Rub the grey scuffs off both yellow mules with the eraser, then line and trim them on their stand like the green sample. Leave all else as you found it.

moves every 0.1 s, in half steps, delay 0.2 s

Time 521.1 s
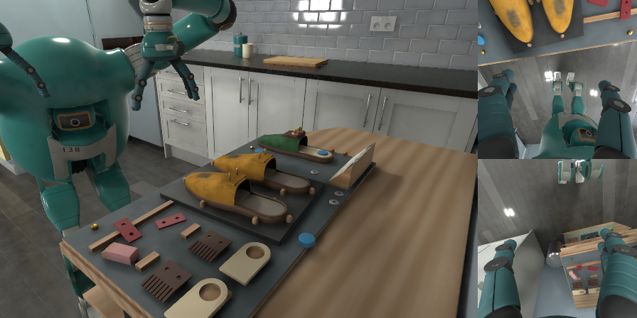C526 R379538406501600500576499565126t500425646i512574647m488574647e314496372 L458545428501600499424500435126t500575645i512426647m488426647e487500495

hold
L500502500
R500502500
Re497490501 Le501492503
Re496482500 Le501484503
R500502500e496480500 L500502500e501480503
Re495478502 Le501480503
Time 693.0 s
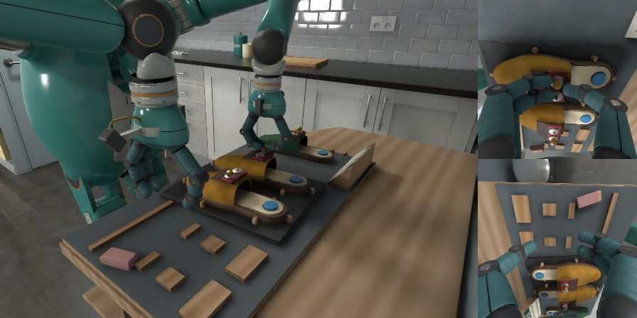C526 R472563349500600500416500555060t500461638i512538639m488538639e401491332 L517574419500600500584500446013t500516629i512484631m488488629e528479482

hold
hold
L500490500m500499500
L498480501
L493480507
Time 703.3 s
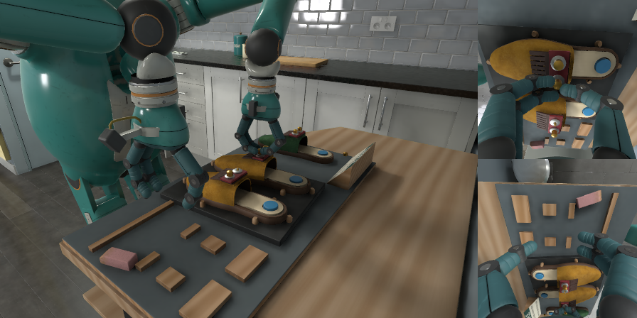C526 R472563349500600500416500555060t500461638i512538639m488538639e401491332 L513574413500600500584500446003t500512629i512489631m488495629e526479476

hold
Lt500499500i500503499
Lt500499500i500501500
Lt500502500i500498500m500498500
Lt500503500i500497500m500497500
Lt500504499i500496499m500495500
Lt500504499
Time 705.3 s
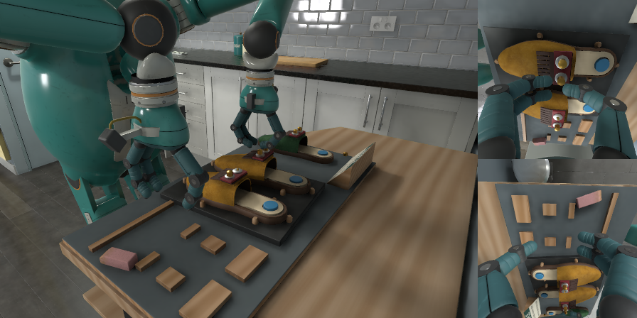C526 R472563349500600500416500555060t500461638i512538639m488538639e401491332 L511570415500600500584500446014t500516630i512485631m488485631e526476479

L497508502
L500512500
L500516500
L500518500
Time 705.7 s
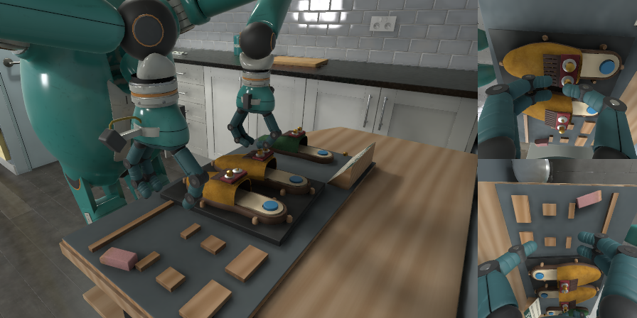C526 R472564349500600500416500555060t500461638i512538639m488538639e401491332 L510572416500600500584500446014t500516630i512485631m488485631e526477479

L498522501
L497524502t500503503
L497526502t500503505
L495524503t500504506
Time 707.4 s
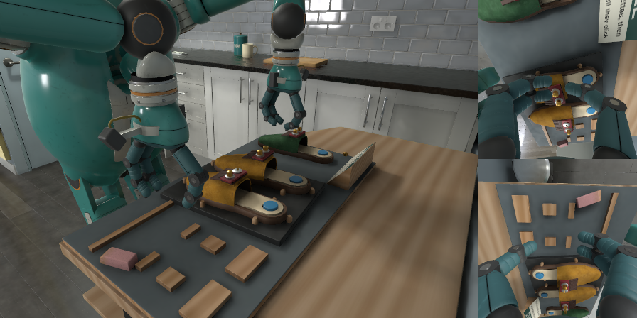C526 R472563349500600500416500555060t500461638i512538639m488538639e401491332 L533562431500600500557500418016t500518631i512485631m488485631e531475501

L606534567500544500500e509536540
L606544562499544498500e508540529
L601554558499544498500
L588564551502540499500
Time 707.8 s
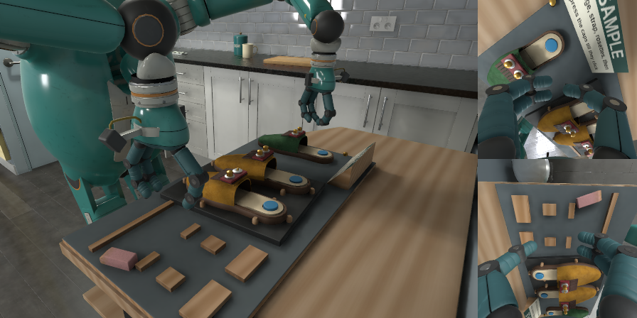C526 R472563349500600500416500555060t500461638i512538639m488538639e401491332 L558568446499600500527500404014t500516630i512485631m488485631e533483511

L574564538500536497500
L552562524499530498500
L533554516499522498500
L517538507499514498500
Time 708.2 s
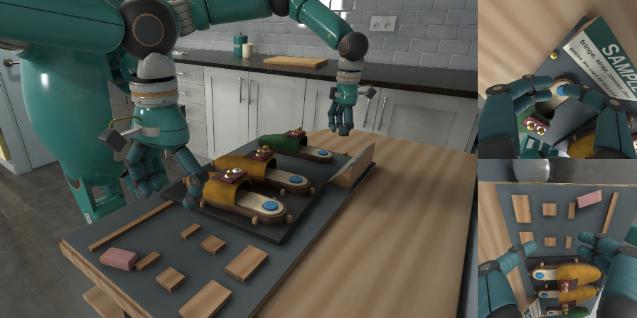C526 R472563349500600500416500555060t500461638i512538639m488538639e401491332 L576581457500600500498500400014t500516630i512485631m488485631e535495511

L508522501500508500500
L502510499502504499500
hold
hold
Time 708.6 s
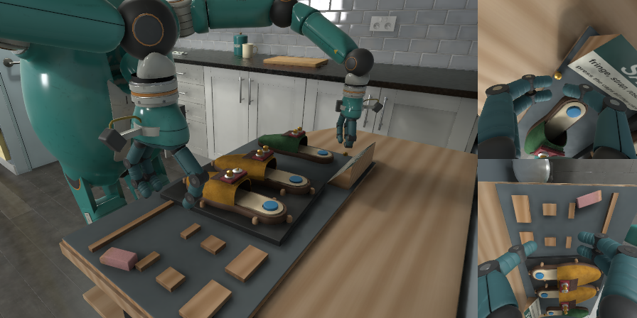C526 R472563349500600500416500555060t500461638i512538639m488538639e401491332 L579588458500600500488500401014t500516630i512485631m488485631e535499509

hold
L500512500500492500500t500501500i500498500m500498500
L499522498500486500500
L497528500500490500500
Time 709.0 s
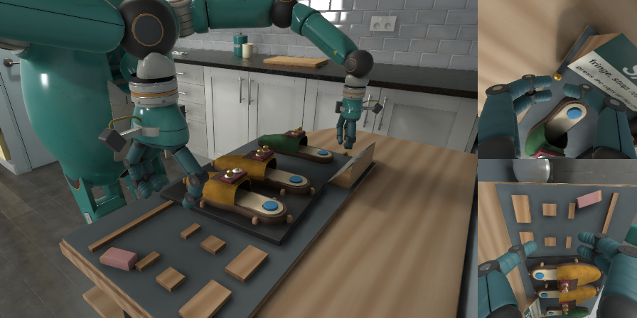C526 R472563349500600500416500555060t500461638i512538639m488538639e401491332 L579589458500600500489500401014t500516630i512485631m488485631e535499509

L500526500t500501500
L500522500
L500516500
L500508500
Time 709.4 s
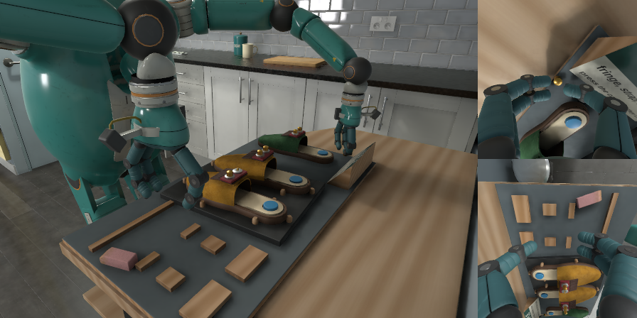C526 R472563349500600500416500555060t500461638i512538639m488538639e401491332 L579594458500600500495500400017t500517630i512483631m488483631e535502507

hold
hold
Lt500495500i500506499m500505500
hold
Lt500495500m500505500
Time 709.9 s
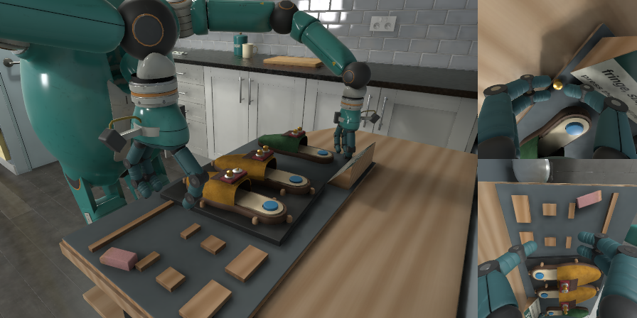C526 R472563349500600500416500555060t500461638i512538639m488538639e401491332 L579596458500600500495500400017t500518629i512483631m488483631e535503507

Lt500496500i500505500m500505500
Lt500502500i500499500m500505500
Lm500505500
Li500499500m500505500
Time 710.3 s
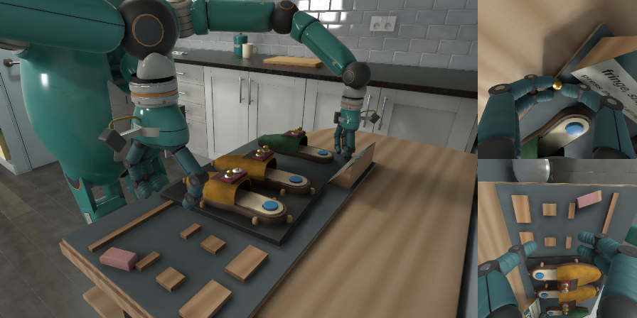C526 R472563349500600500416500555060t500461638i512538639m488538639e401491332 L579596458500600500495500400007t500513630i512488631m488489631e535503507

Lt500499499i500501499m500500499
Lt500496499i500503499m500501499
Lt500496500i500503500m500502500
Lt500499500i500500501m500501500
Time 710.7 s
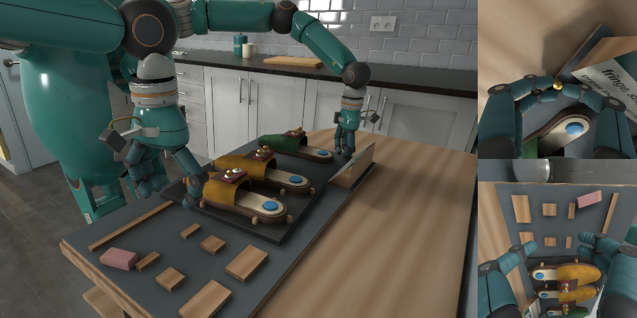C526 R472563349500600500416500555060t500461638i512538639m488538639e401491332 L579596458500600500495500400007t500515629i512488631m488493630e535503507

Lt500499499i500501499
Lt500498498i500503498m500501499
hold
Lt500497499i500504498m500502499
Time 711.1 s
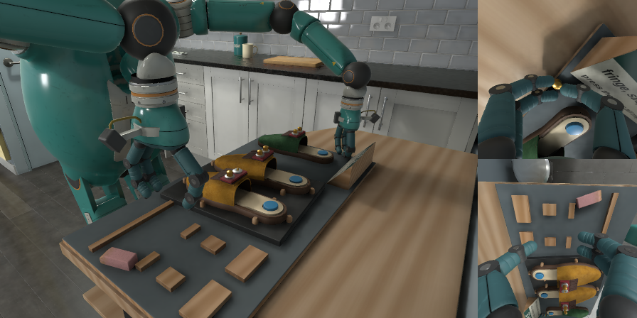C526 R472563349500600500416500555060t500461638i512538639m488538639e401491332 L579596458500600500495500400005t500513629i512488631m488494630e535503507

hold
hold
L500498500
L499490498
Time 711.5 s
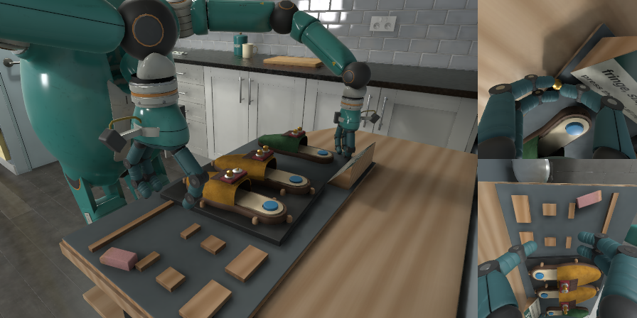C526 R472563349500600500416500555060t500461638i512538639m488538639e401491332 L579596458500600500495500400003t500512629i512488630m488496629e535503507

L495474496500494500500
L490460493500486500500
L473442483500480500500
L455430468501476502500e496442505
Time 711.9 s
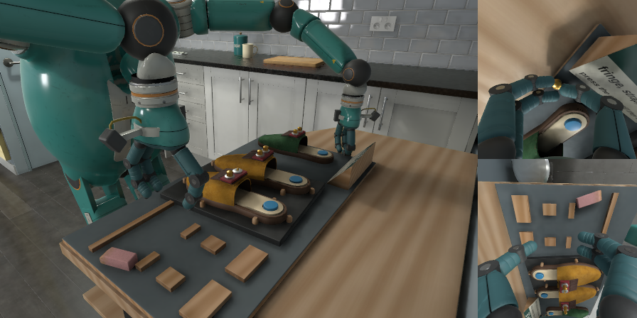C526 R472563349500600500416500555060t500461638i512538639m488538639e401491332 L578592457501600500498500400003t500512629i512488630m488496629e535499508

L436430452501472502500e494440492
L421438441501470502500
L415446436500470500500
L411462433501468502500
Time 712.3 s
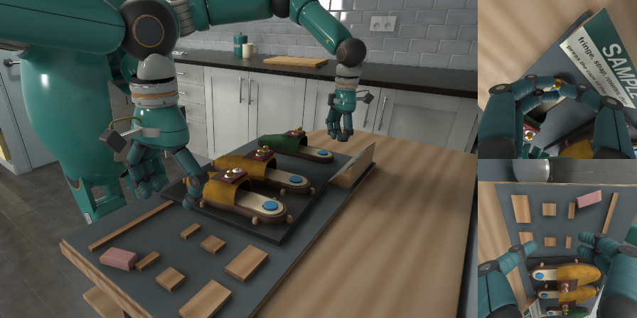C526 R472564349500600500416500555060t500461638i512538639m488538639e401491332 L567577449500600500518500402003t500512629i512488630m488496629e534487508

L411468431501468502500
L408472426500468500500
L406478427500468500500e486472439
L406482427498468501500e482474434
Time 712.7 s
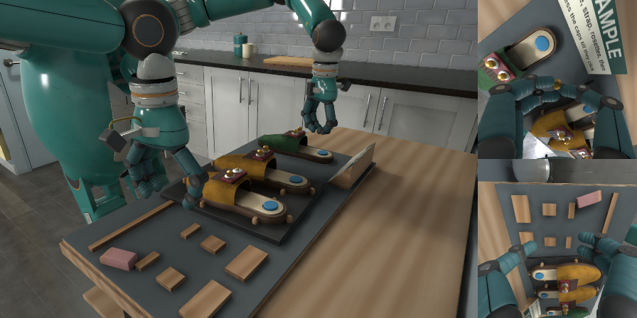C526 R472564349500600500416500555060t500461638i512538639m488538639e401491332 L547569434500600500540500409003t500512629i512488630m488496629e532481499

L407486429500468503500
L409490427501470502500
L408494423500470500500
L408496423500468500500
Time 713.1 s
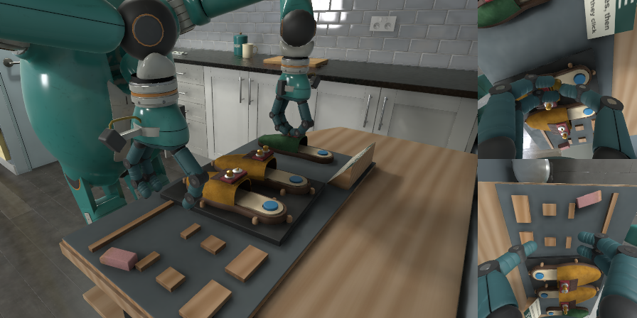C526 R472563349500600500416500555060t500461638i512538639m488538639e401491332 L526565417500600500561500421003t500512629i512488630m488496629e527476483

L416500430500470500500
L426502437498474501500
L442504450498480501500
L458504461500484500500e470500458
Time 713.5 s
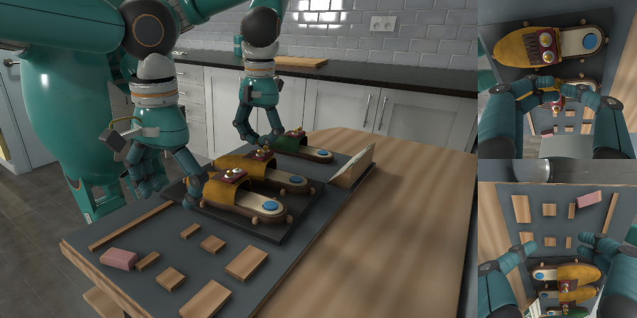C526 R472563349500600500416500555060t500461638i512538639m488538639e401491332 L507565401501600500577500437002t500512629i512488630m488496629e519476466

L473502475500490500500e479498471
L484502484498494501500e488500484
L494504495
L499498498500500500500
